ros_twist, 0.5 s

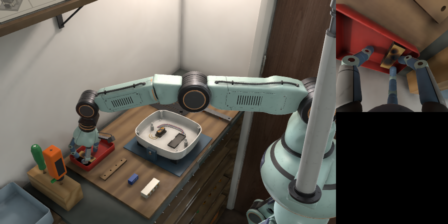R 645 402 41, 20 12 -97, -1 99 12, 53, tips 0 -55 151, 13 17 147, -21 16 148. Base. Camera -89 901 892, 45 -65 -61, -82 -57 0

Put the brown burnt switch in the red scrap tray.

twist: {linear: {x: -0.002, y: 0.000, z: 0.074}, angular: {x: -0.01, y: -0.01, z: 0.01}}
gripper: {position: 0.053}
thumb: {thumb_x: 0.000, thumb_y: 0.011, thumb_z: -0.004}
index: {index_x: 0.013, index_y: 0.003, index_z: 0.003}
middle: {middle_x: -0.003, middle_y: -0.001, middle_z: -0.001}
cmd_vel: {linear: {x: 0.000, y: 0.000}, angular: {z: 0.000}}
